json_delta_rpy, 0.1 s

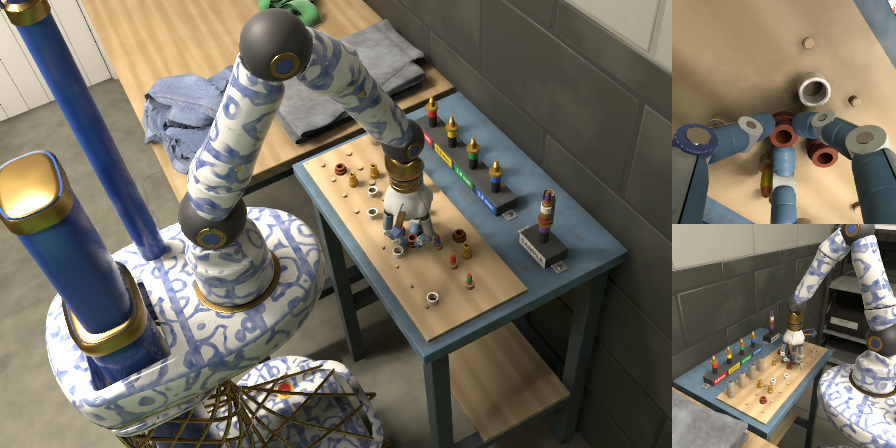R 395 -43 20, -1 0 -100, -30 95 0, 17, tips 0 -16 147, 14 8 147, -15 9 147. Base. Camera 1 -877 1101, 19 65 -74, 89 -43 -14

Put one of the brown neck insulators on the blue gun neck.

{"arm": {"position": {"x": 0.0, "y": 0.0, "z": 7.1}, "grip": 0.01}}
